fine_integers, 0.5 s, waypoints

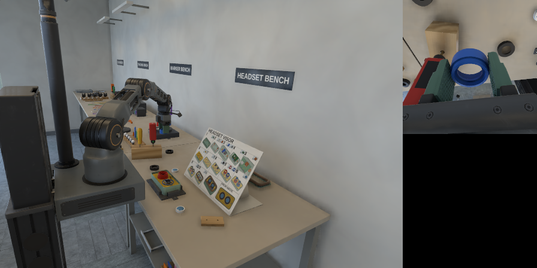R 478 447 198, 0 0 -100, 3 -100 0, 48. Base. Camera -61 -870 610, 50 81 -29, 86 -51 5
47760,44746,19802,-31410,-509,-28,4843,0,0,0

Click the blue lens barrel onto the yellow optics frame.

47415,43695,21986,-31409,-513,-36,3849,-12,0,1
